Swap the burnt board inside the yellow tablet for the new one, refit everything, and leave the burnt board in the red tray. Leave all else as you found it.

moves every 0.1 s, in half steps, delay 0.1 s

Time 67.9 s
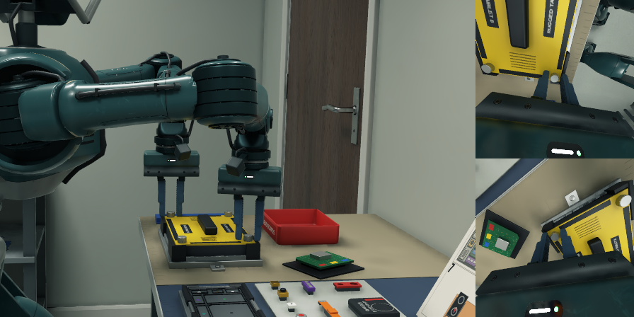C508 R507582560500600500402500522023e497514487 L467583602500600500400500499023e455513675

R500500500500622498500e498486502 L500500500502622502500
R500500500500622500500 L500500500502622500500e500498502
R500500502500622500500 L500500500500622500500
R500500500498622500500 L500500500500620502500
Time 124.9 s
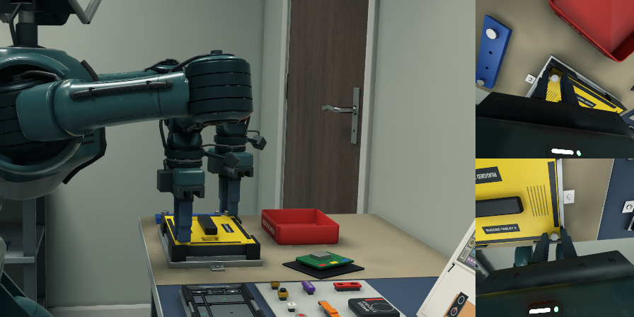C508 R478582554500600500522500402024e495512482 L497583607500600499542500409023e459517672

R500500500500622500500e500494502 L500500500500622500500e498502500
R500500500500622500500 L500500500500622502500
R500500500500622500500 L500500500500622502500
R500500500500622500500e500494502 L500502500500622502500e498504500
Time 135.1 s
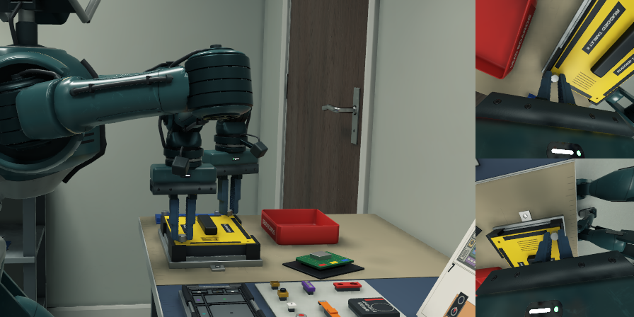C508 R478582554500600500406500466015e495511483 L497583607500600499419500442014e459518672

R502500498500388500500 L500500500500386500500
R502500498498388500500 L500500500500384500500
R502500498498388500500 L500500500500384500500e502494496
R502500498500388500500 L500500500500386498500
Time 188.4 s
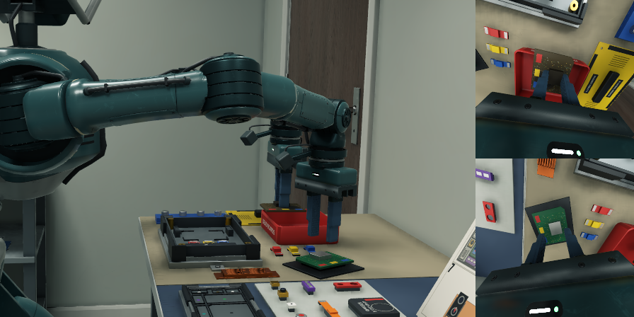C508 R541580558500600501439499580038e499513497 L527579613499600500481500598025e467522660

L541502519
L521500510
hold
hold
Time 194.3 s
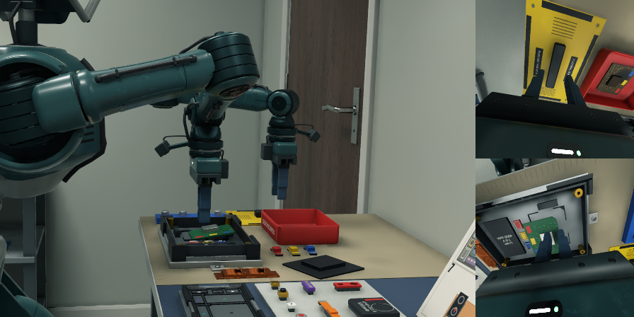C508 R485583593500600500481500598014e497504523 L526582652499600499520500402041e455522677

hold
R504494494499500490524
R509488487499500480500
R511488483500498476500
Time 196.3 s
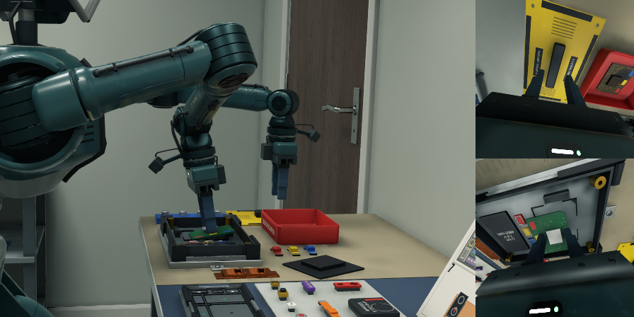C508 R489586590518598498480505598038e495501524 L526582652499600499519500402041e455522676

hold
hold
hold
hold
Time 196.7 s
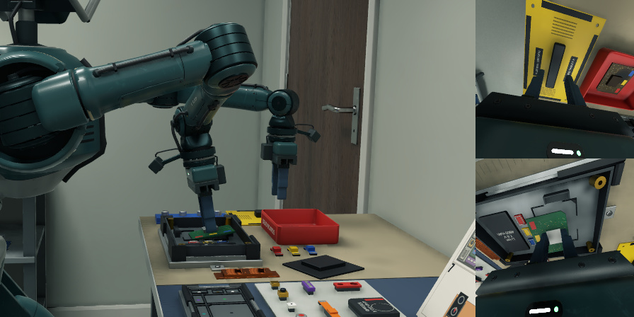C508 R489586590518598498480505598025e495501524 L526582652499600499519500402041e455522677

R500496500
R498492500500500502500
R494486504501500510500
R489482509503500518500
R485488517502502524500
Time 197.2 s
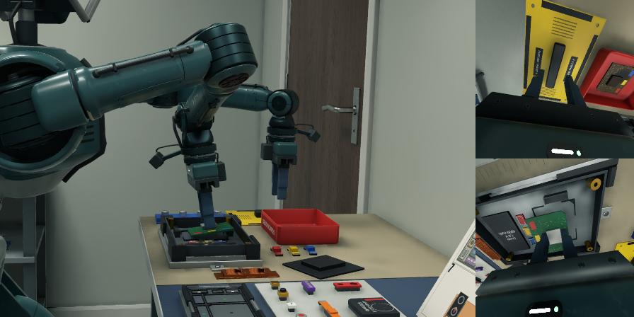C508 R488584590513599499480504598025e495501524 L526582652499600499519500402041e455522677

R482498521502502524500
R487502513
R494502506502500506500
hold
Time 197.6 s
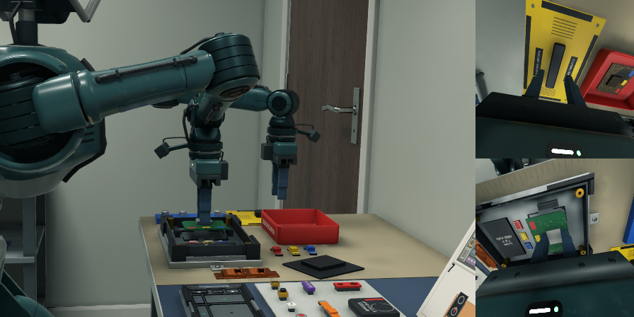C508 R485583593500600500480500598025e497505523 L526582652499600499519500402041e455522677

R502500500500500500500
hold
hold
R500508500
R500516500498500502500
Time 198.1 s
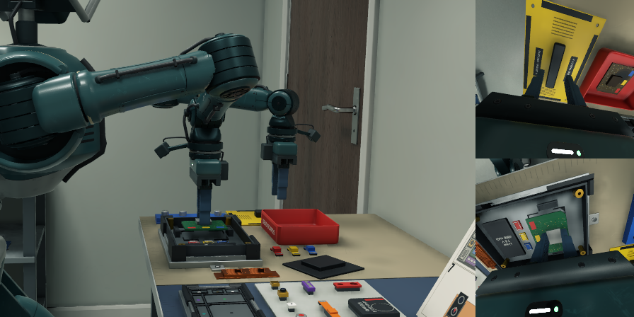C508 R485583593500600500480500598025e497505523 L526582652499600499520500402041e455522677

R500518498
R500514500
R500510500
R500508500
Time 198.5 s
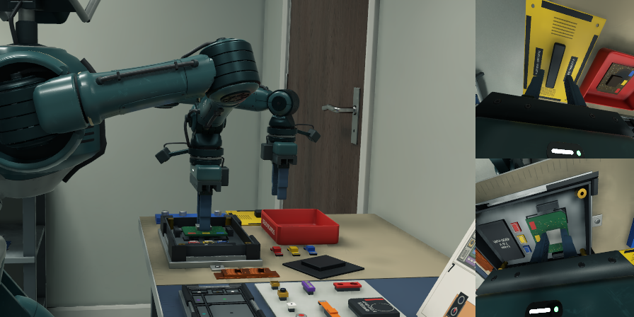C508 R485586593499600499480501598025e497507524 L526582652499600499519500402041e455522677

R500508500
R500508500
hold
R500506498
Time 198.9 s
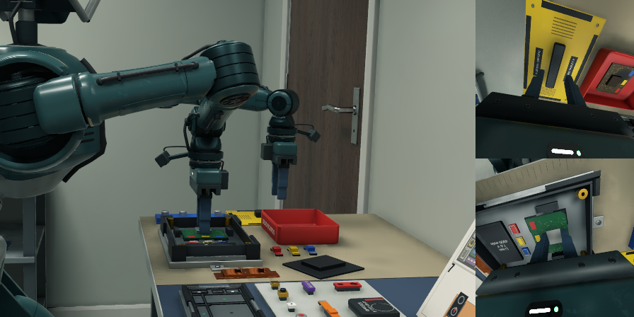C508 R485588593499600499481500598025e497508524 L526582652499600499519500402041e455522676

hold
hold
R500500500500500500500
hold
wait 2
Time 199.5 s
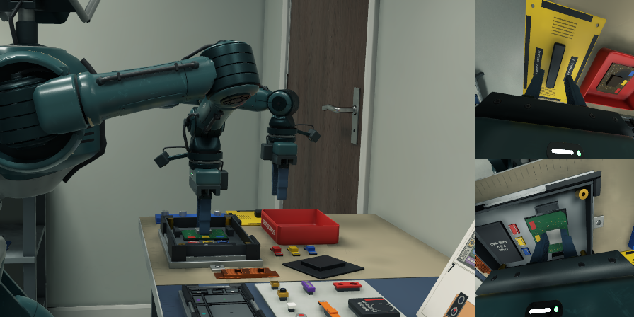C508 R485588593500600500480500598025e497508524 L526582652499600499519500402041e455522677

R500500500500500500513
hold
hold
hold
R500494500
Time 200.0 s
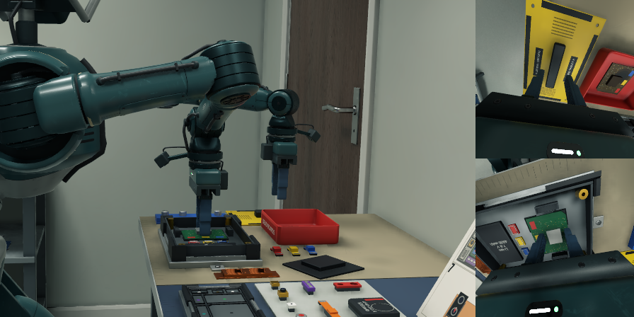C508 R485588593500600500480500598038e497508524 L526582652499600499519500402041e455522677

R500478500498502502500
R504462498498488502500
R514456495500452502500
R525460490502420502500
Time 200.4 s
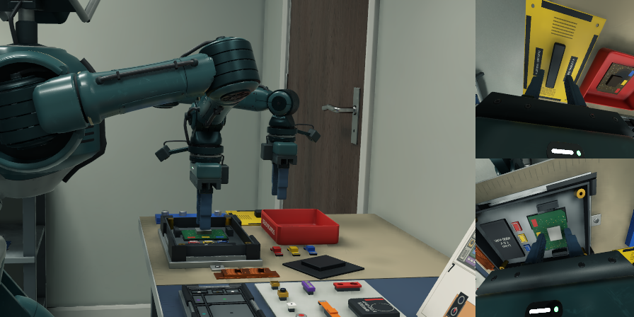C508 R486584593499600499478501598038e497506523 L526582652499600499519499402041e455522677

R535472485502402500500
R541486481500394500489
R545494481500392500500
R545498481500390500500
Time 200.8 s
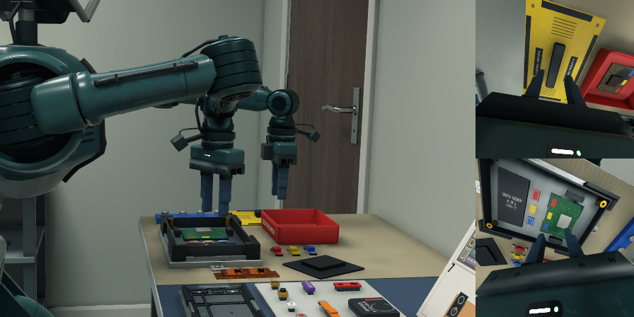C508 R492578590499600500423500564035e498507518 L526582652499600499519499402041e455522677

R545500481502390500500
R548502479500390500500
R547500481500390500500
R545500481500390500500
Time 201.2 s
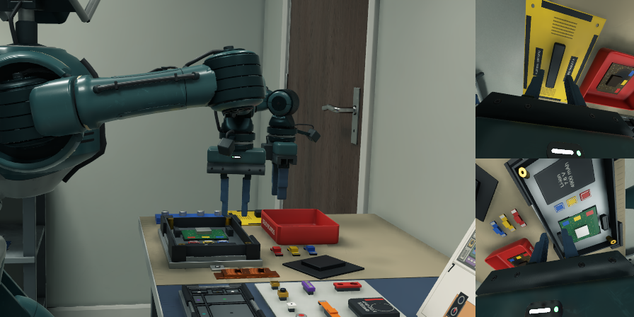C508 R502577586500600500400500491027e499511512 L526582652499600499519500402041e455522677

R545500481500392502500
R545500481500392502500e501508486
R548502479500390500500e501506486
R545504481500390500500
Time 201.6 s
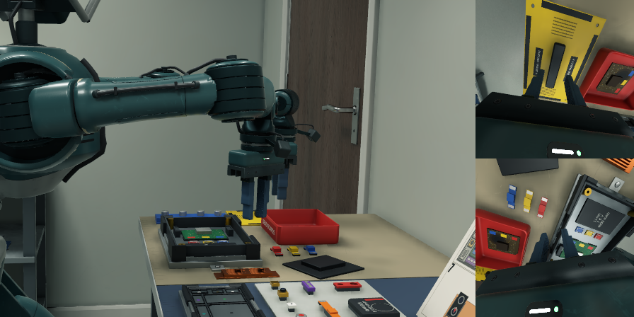C508 R512577582499600499436499423027e500514509 L526582652499600499520500402041e455522677

R543510481500390500500
R537518485500404500500
R523526490500438500500
R508528497500470500500
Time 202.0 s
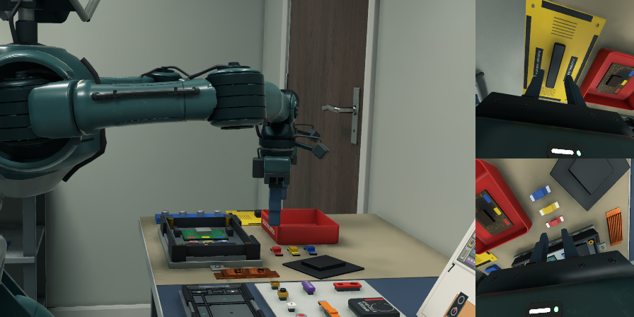C508 R521579578500600500506500400027e500517507 L526582652499600499520500402041e455522677

R500518500
hold
R498500500500500500500
hold
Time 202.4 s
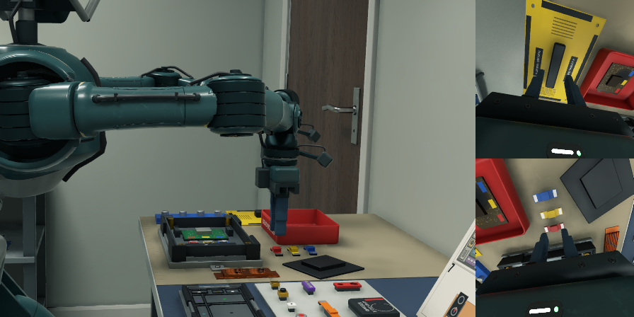C508 R522583578500600500519500402027e500519507 L526582652499600499520500402041e455522676

R500506500
R500520502
R500532502
R500536502
R500530500
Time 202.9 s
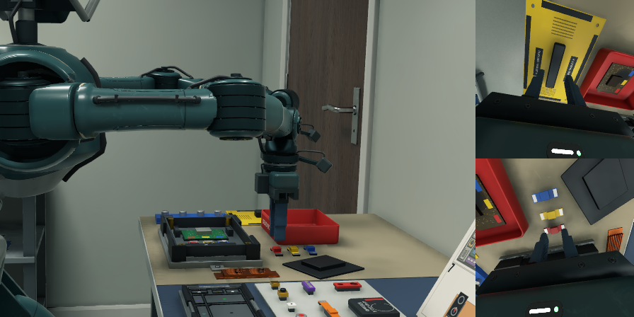C508 R522587578500600499519499402027e500521507 L526582652499600499519500402041e455522676

R500520500
R500512500
hold
hold
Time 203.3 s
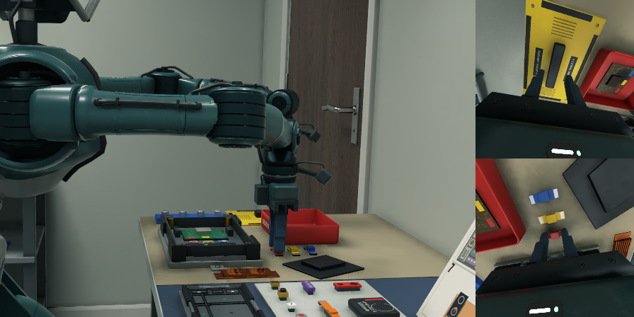C508 R522591578500600500519500402027e500523508 L526582652499600499519500402041e455522676

R500498500500500500480
hold
hold
hold
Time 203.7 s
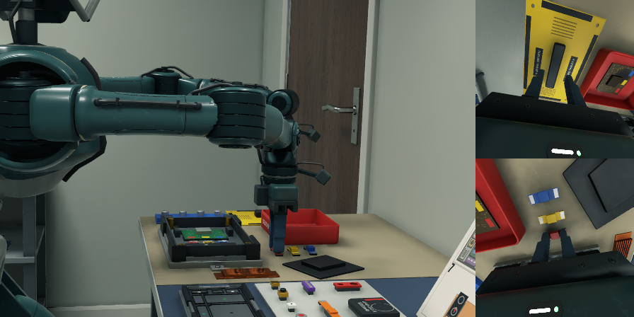C508 R522591578500600500519500402017e500523508 L526582652499600499519500402041e455522676

hold
R500486500
R500468500
R494448500
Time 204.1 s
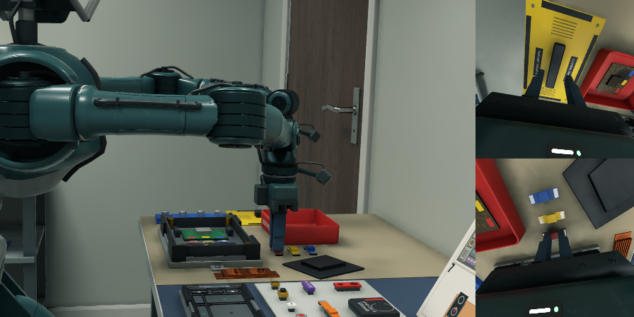C508 R522591578500600500519500402015e500523508 L526582652499600499519500402041e455522676

R484438499
R456446501
R426466503
R406484503e497478488
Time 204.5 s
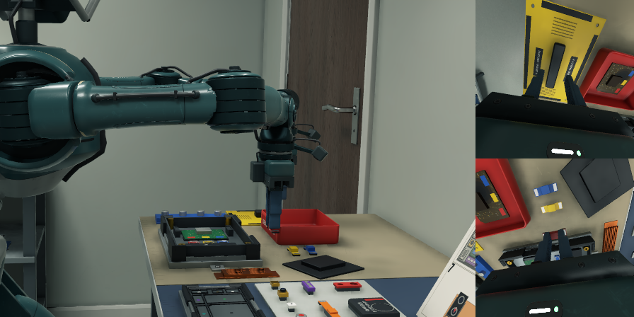C508 R517579578500600500519500402015e500517506 L526582652499600499520500402041e455522676

R400494501e497480490
R400500501
R404500501
R416504502
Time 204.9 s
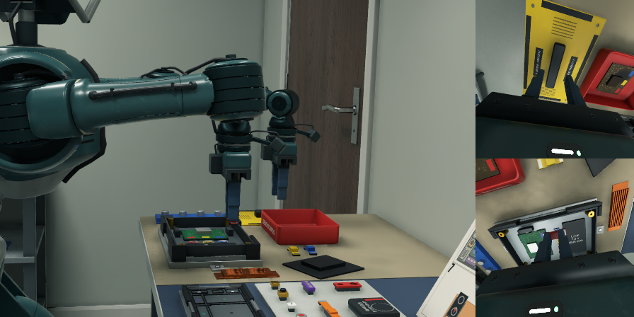C508 R497577578501600500519499402015e500513504 L526582652499600499520500402041e455522676

R430510501
R452518501
R474524502
R490518501
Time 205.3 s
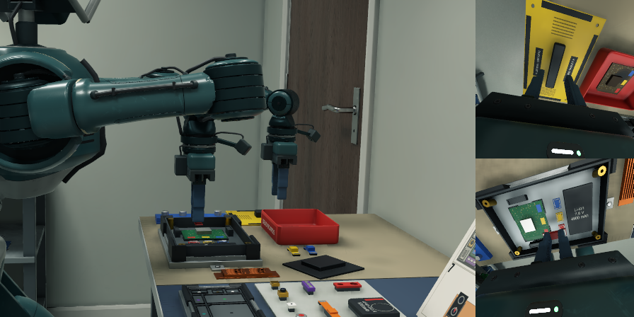C508 R482579579500600499519499402015e500513507 L526582652499600499519499402041e455522676

R498508500502500500500
hold
hold
R502510500
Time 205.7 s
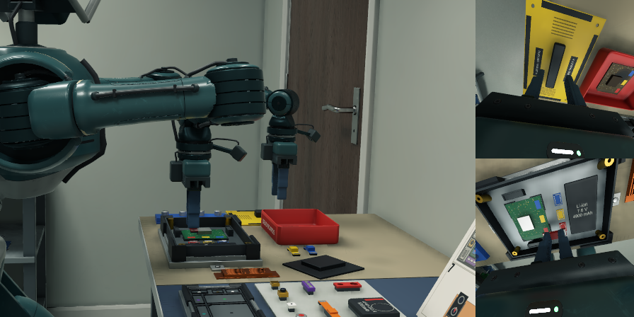C508 R481582579500600500519500402015e500515507 L526582652499600499519500402041e455522677

R502518502
R500518502
R500512500
R500510500
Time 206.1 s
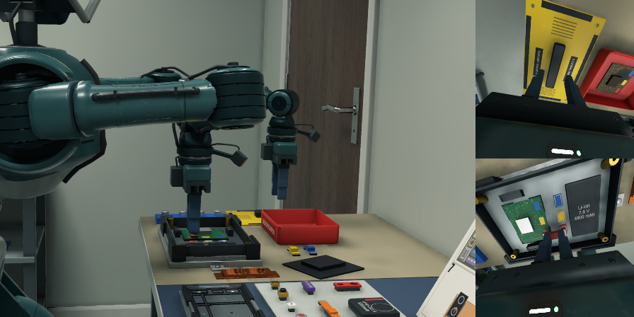C508 R481584579500600500519500402015e500516508 L526582652499600499519500402041e455522677

R500508500
R500510500
R500512500
R500514500
